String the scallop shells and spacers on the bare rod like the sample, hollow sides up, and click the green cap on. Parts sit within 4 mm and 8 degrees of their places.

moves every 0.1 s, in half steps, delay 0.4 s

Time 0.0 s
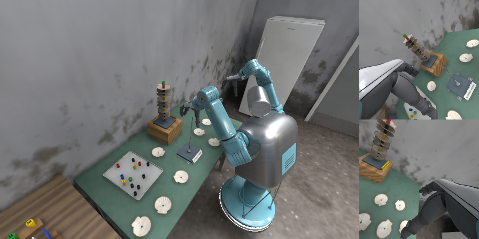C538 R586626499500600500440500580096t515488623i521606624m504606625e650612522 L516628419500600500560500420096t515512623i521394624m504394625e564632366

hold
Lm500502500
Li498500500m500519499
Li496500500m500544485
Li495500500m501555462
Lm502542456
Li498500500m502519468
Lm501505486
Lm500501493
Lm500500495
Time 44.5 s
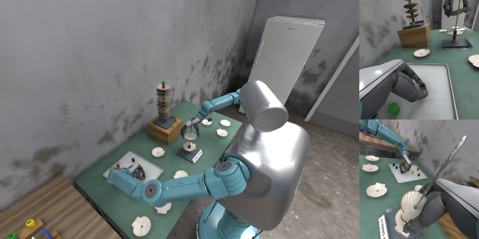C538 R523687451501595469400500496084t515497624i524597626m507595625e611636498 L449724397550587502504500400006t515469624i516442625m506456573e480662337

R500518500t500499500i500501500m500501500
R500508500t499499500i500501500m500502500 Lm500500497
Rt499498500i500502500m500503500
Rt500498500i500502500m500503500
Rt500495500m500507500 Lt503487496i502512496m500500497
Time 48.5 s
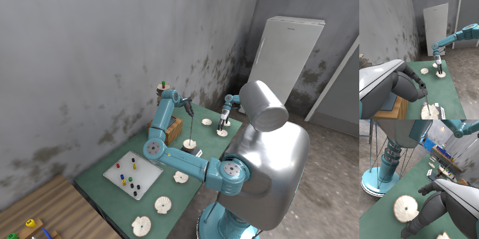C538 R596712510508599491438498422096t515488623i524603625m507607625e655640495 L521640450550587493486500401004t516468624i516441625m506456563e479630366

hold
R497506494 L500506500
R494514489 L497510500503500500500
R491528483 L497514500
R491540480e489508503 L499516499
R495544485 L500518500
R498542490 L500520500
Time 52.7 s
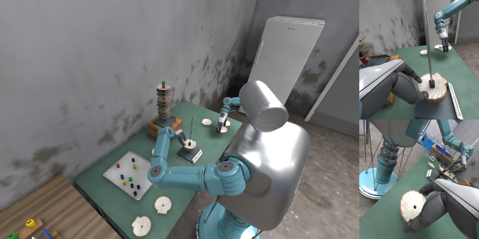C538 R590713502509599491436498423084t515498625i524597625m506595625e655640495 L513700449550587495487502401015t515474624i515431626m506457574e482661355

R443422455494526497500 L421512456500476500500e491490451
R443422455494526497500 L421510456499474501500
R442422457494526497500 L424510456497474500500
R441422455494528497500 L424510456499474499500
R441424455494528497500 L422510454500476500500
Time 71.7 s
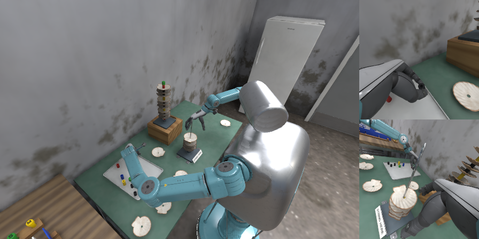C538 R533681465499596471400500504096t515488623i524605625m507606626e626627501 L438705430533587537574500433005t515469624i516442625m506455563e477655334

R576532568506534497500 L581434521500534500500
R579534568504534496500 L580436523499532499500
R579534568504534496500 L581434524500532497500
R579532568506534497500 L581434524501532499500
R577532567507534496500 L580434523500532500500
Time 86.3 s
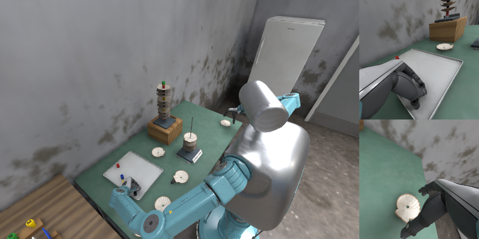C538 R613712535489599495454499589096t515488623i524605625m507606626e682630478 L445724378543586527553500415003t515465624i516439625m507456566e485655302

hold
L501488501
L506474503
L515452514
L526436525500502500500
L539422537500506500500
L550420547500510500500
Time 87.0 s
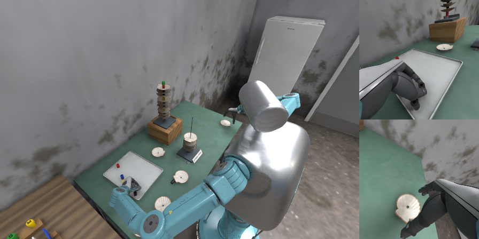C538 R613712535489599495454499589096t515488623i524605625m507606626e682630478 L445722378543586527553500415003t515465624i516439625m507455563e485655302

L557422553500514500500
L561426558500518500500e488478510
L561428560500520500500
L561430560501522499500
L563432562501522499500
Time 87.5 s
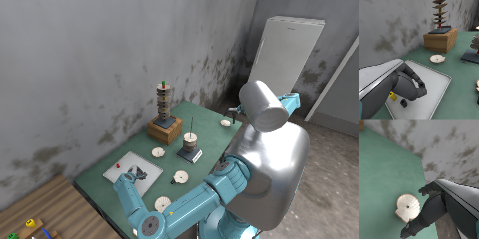C538 R613712535489599495454499589096t515488623i524605625m507606626e682630478 L455704387543587524549500413003t515465624i516439625m507455563e485647297

L563432562500522500500
L564432563500520500500
L564434563501520499500t503487496
L564434563501522499500
L564434563501522499500e477488571
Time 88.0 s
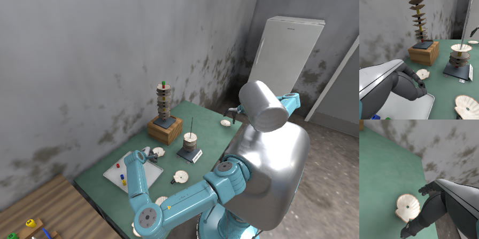C538 R613712535489599495454499589096t515488623i524605625m507606626e682630478 L471686402547587516532500405003t515465624i516439625m507455563e481644303

L563434565500520500500
L563436565500520500500
L564436563500520500500
L564434563501520499500
L563434565501520499500
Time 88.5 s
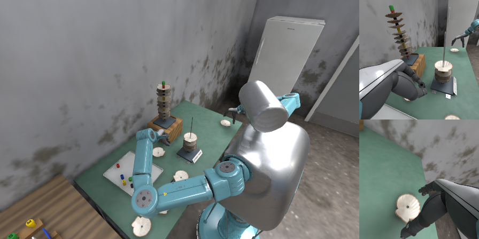C538 R613712535489599495454499589096t515488623i524605625m507606626e682630478 L489668418550587507513500401003t515465624i516439625m507455563e475643319

L564436566500520500500
L563440565500516500500e511460593
L560444562500512500500e517458584
L553456555
L545472545
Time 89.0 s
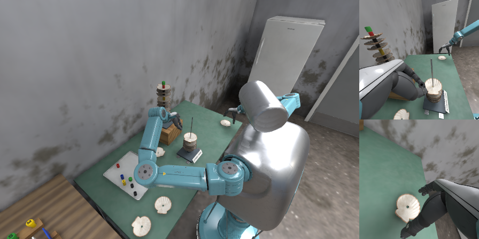C538 R613712535489599495454499589096t515488623i524605625m507606626e682630478 L506651434550587497494500400003t516465624i516439625m507455563e473638343

L531490532501500499500
L518500519
L509504508
L503502503
hold
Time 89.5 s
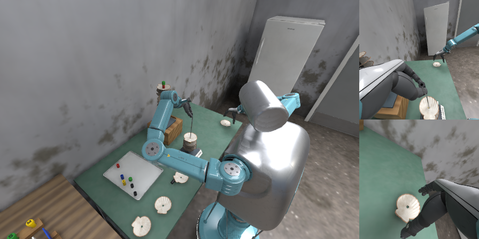C538 R613712535489599495454499589096t515488623i524605625m507606626e682630478 L519640447550587493487500401003t516465624i516439625m507455563e477629363

hold
hold
hold
hold
hold
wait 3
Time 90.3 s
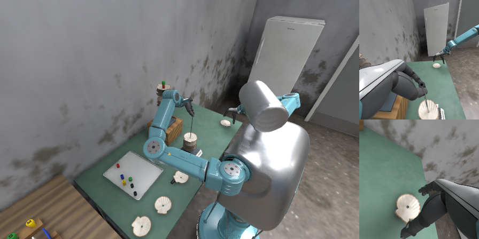C538 R613712535489599495454499589096t515488623i524605625m507606626e682630478 L522640450550586494487500401003t516465624i516439625m507455563e478629365

R496506504 L500502497501500501500
R492514512 L500504497503500500500
R488528516501502501500 L500508497t500487496
R486540517 L499510499
R489544512 L500512500
R493542504 L500514500
R494536500 L500516500
R494528500t500508502i500497501m500498500 L500518500
R497518500t500513502i500491501m500492500 L500530500
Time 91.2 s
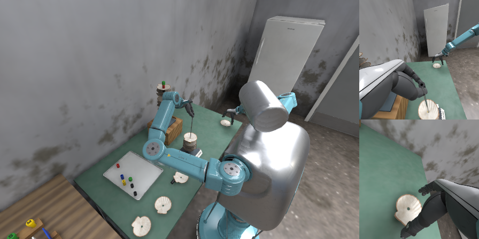C538 R611717538488599496455498589096t515488623i524605625m507606626e678631482 L522642450550586495487502401003t516465624i516439625m507455563e478630364

R500512500t500516501i500488500m500489499 L500544500
Rt500508500i500492500m500489500 L500566500
Rt500501500i500501500m500499500 L500586500e499542483
Rt500505501i500498501 L500600500e501548482
Rt500511502i499494502m499498501 L500604500e505552483
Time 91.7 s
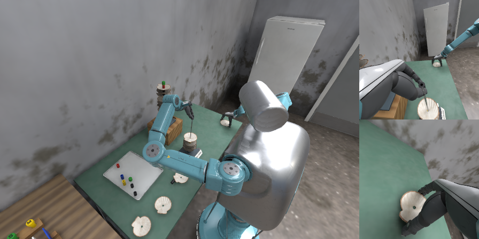C538 R610726538488599496455498589096t516492624i524603625m507605626e673634486 L522646450550586495487502401003t516465624i516439625m507455563e478633363

Rt500515502i499492502m499496501 L500598500e508552486
Ri499492502 L500588500e508544488
Rt501514501i499490501m500494500 L500572500501500501500e508536491
L500556500t500490497i501510497e507526493
L500538500t500497499i500503499
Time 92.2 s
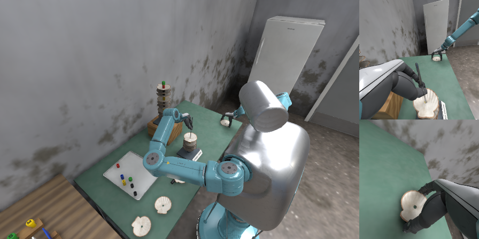C538 R610726538488599497455498589086t515498624i524599625m507598625e673634486 L522669450550586495487502401003t516465624i516439625m507455563e478645360

L500524500t500501500i500499500
Li500499500
Lt500502500i500499500
L500500500t500502500i500498500
Lt500507500i500494500m500500502
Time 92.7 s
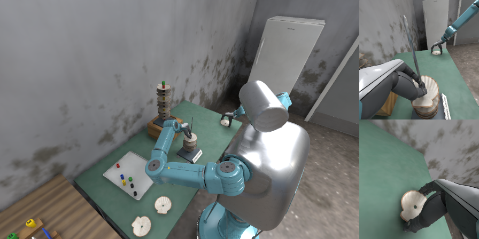C538 R610726538488599497455498589085t515498625i524599625m507597625e673634486 L522687449550587495487502401004t515465624i515438625m507455563e480654358

Lt500507500i500494500m500499504
Li500497500m500500505
Lm500500506
hold
hold
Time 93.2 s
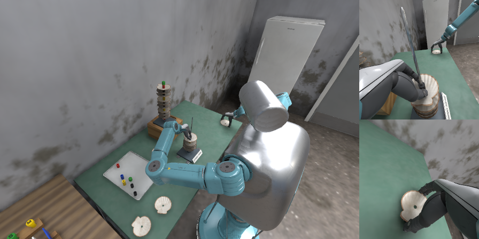C538 R610726538488599497455498589085t515498625i524599625m507597625e673634486 L522688449550587495487502401009t515469624i515435626m507455563e480654358

R499492499 L496494502m499500502
R496478496 L489486500
R485454486 L474476498m500500502
R474438475500498500500 L459474491
R459430459499492499500 L440482482
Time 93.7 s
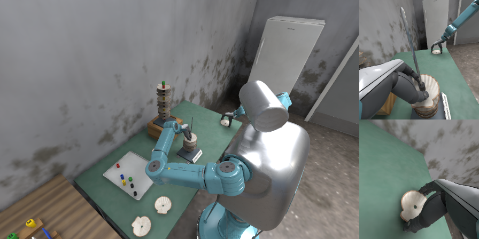C538 R610726538488599496455498589085t515498625i524599625m507597625e673634486 L522688449550587495487502401016t515474624i515431626m507455571e480654358

R448428451497488500500 L427494475499496499500m500501501
R442430442496482502500 L421508467499492499500
R440434441496476502500 L421518459500490500500m500501501
R439436440496474502500 L424524453500488500500
R436438440494472503500 L426526450500486500500m500500501e493500446
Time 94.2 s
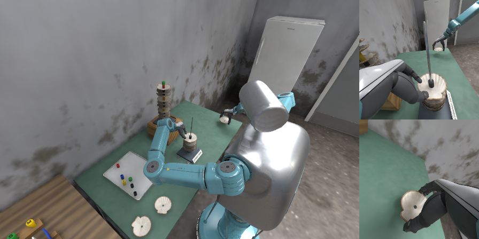C538 R603712532489599495452499588084t515498625i524599625m506597625e677631483 L511683447550587495487502401016t515474624i515431626m506455573e479652356

R436438440494470503500 L429528450499486501500
R437438438494470503500 L430526448499486501500
R437438438494472503500 L433528446499486499500
R439440440494472503500 L433528443499486499500
R439438440496472502500 L436526440500488500500
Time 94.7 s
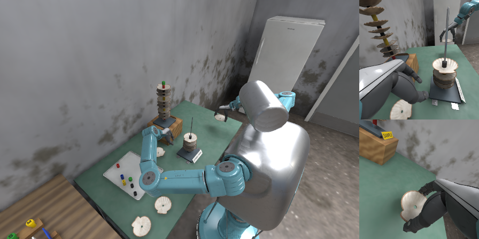C538 R587695516488599489434500575084t515498625i524599625m506597625e677630483 L491688436550586501498502400015t515474624i515431626m506456574e477653343

R439438440496470502500e453488530 L436524440499486501500
R437436438494470503500e450484530 L437524438499486501500
R439436440494472503500e446482529 L439524437500486500500
R440438438494472503500e439478527 L440526435499486499500
R439436440496472502500 L439522434499486501500e503490465
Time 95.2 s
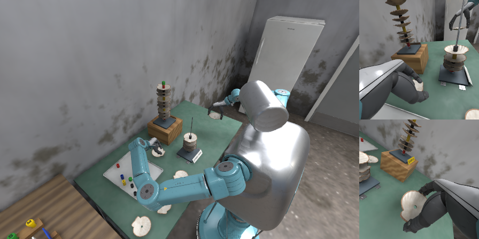C538 R572680502490598483418502557084t515498625i524599625m506597625e669629488 L475694423550586506509501400015t515474624i515431626m506456574e477654330

R442434440496472502500 L440520433499486501500
R440434438494472503500 L443518432500486500500
R440438438494472503500 L444520431499486499500
R439438440494470503500 L443518430499488499500
R439438437494472503500 L444518431499488501500
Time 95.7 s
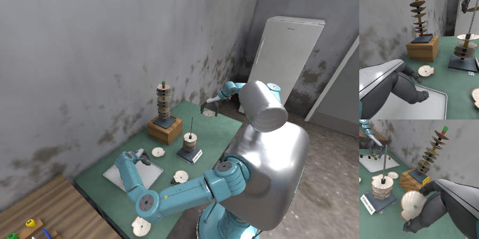C538 R554662484494597477405502531084t515498625i524599625m506597625e654623496 L456701405548587512523501403015t515474624i515431626m506456574e478653319

R439442434496476502500 L447518431499490501500
R437452433497482503500 L450518434500492500500
R439464434499486501500 L457516441500494500500
R446486444499492501500e432478485 L466516452
R456504453 L472516463
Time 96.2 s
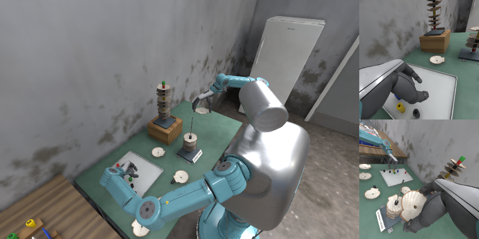C538 R538645467499596471400501506084t515498625i524599625m506597625e633616499 L441706387547587517534500406015t515474624i515431626m506456574e479653313

R471512470499500501500 L482514478
R485514483 L490510490
R494510495 L496506496
L499502499
hold
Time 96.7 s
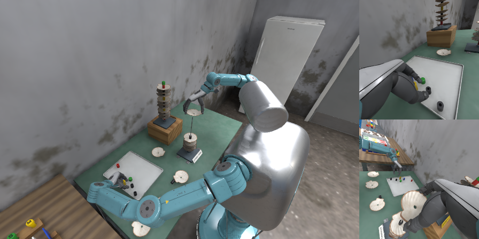C538 R524640452501595470400500497084t515498625i524599625m506597625e614610497 L431710374546587519538500407015t515474624i515431626m506456574e479654315

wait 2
R501500499 L499506507
R503502497 L500512514
R503506497 L505524524
R501508499 L511536527
R500510500 L515540522
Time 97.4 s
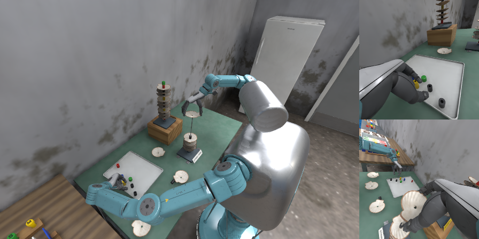C538 R522642451501595470400500497084t515498625i524599625m506597625e611611497 L430711374546587519538500407015t515474624i515431626m506456574e479654318

R500514500 L516538515
R500516500 L514530511
R500520500 L513524507t500497500i500503500
R500528500 L509516503t500495500i500506500
R500538500t502513501i499490502 L507512501t500495500
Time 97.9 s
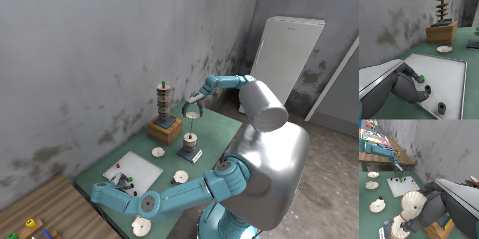C538 R523643451501595470400500497084t515498625i524599625m506597625e611611497 L432718379546587519537500407015t515474624i515431626m506456574e479658322

R500558500 Lt500495500i500506500
R499576501e503530506 Lt500496500i500506500
R497588500e503532506 Lt500496500i501506500
R497592500 Lt500498499i500503499
R499586499 Lt500493498i501507497m500500498
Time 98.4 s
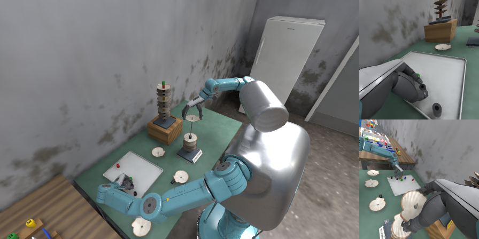C538 R523650450501595470400500497084t515498625i524599625m506597625e612615498 L435723381546587519538501407009t515470624i515436626m506456574e481661321

R500574500 Lt501488496i502511496m500500497
R500560500 Lt501486496i502513496
R500546500t500510501i499493501m500497500 Lm500500497
R497532500t500503500i500498500m500499500 Lm500500497
R497520500t500499500i500501500m500501500 Lm500500497
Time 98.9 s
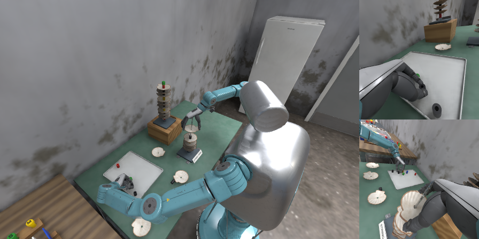C538 R523672450501595470400500497085t516498625i523598625m506596625e612624499 L435723381545587520537501407005t515468624i516440626m506456574e481661321

Rt500499500 Lm500500497
R500502500t500499500i500502500m500502500
Rt500498500m500503500 Lm501500497
Rt500494499i500502500m500507500
Rt500493499i500505499m500508500
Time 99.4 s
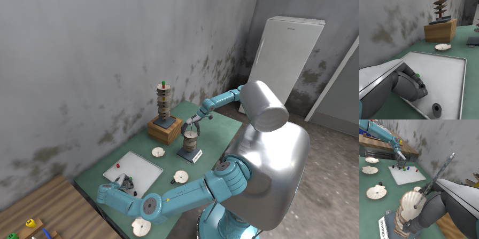C538 R523683451501595470400500497087t516496624i523599625m506597625e611630499 L435723381545587520537501407004t515467624i516441626m506456569e481661321

Lm500500497
hold
Rt499499500
R497500500
hold
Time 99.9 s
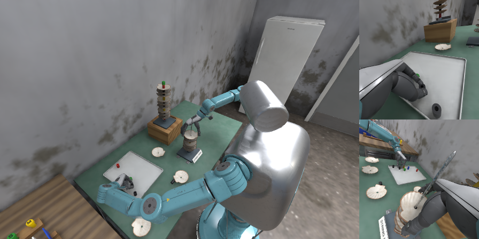C538 R523683451501595470400500497096t516490624i524603625m506604625e612630499 L435723381545587520537501407004t515467624i516441626m506456566e481661321

hold
hold
R497496500 L501496499e497490494
R499488504 L504480501
R500476511 L516454512
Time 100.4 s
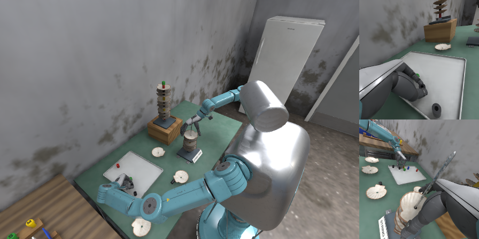C538 R523683451501595470400500497096t515487623i524606624m507606625e611630499 L435723381545587519537501407004t515467624i516441626m506456564e481661321

R506468517 L532434524499502499500t501491497i502508497m500499499
R512460525 L549424538500504500500t500492498i501507498
R519458535500502500500e531476505 L558422549501508499500t500491497i501509497
R531464546500504500500 L565426556501512499500t501490497i501510497
R541472550500506500500 L568430559500514500500t501488497i502512496
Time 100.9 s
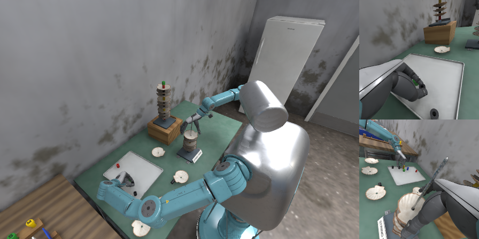C538 R523680452501595470400500497096t515487623i524606624m507606625e612629499 L437717382546587518537500407004t515467624i516441626m506456563e480658317

R550478552500508500500 L571434559500514500500t501487496i502513495
R554484551500510500500 L573434560501516499500e489480512
R560488548499510499500 L573436560501516499500
R561492546499508499500 L571436561501516499500
R564492543501508499500 L571436561499516499500
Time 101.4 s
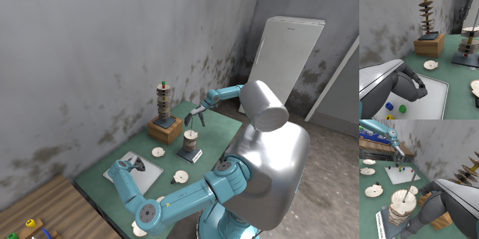C538 R531670462499595470400499500096t515487623i524606624m507606625e622625500 L454697396547587514529500404004t515467624i516441626m506455563e480651310

R564492540501508499500 L571436561500516500500
R563490538500508500500 L573436560501516499500
R562490536499506499500 L573436560501516499500
R555488532499506499500 L571434561500514500500e485480563
R548490528 L571434561500514500500t501491498i501508498e487474570
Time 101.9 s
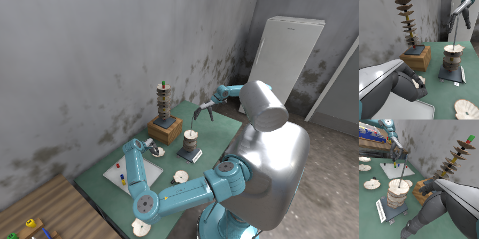C538 R547667474497595470400500509096t515487623i524606624m507606625e642626499 L473680411549587507515499401004t515467624i516441625m506455563e477647316

R536490523500502500500 L570436560501516499500t501495499i501505499e491474574
R526490519 L570436560501516499500m500500501
R517492514 L570434560500514500500m500500502
R512496508 L570434560500514500500
L570434560501512499500
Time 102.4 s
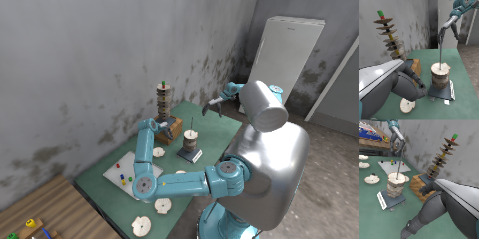C538 R561665483496595470401500514096t515487623i524606624m507606625e658627494 L493663426550587500501500400005t515467624i516440626m506455563e473643332

R501500501 L568438559501508499500
L560452550500506500500
L551468542
L536484529
L522498518
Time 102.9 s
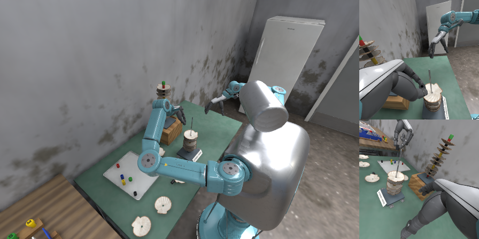C538 R565663485495595470401500514096t515487623i524606624m507606625e663627492 L511646442550586494488500401005t516468624i516440626m506455564e475635353

L509502508
hold
L500502500
hold
hold
